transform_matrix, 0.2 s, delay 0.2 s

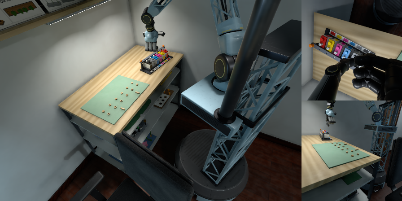R 722 -26 1005, 11 -19 -98, -55 80 -22, 0, tips 0 0 176, 30 14 133, 0 15 132, -30 14 133. Base. Camera -237 684 1606, 60 -38 -70, -61 -79 -9
matrix: -0.825 -0.554 0.114 0.722 -0.566 0.804 -0.185 -0.026 0.011 -0.217 -0.976 1.005; gripper: 0.000; thumb: 0.000 0.000 0.176; index: 0.030 0.014 0.133; middle: 0.000 0.015 0.132; ring: -0.030 0.014 0.133
base: 0.000 0.000 0.000

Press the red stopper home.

matrix: -0.822 -0.538 0.187 0.765 -0.570 0.772 -0.282 0.057 0.007 -0.338 -0.941 0.981; middle: 0.000 0.014 0.132; ring: -0.030 0.015 0.133
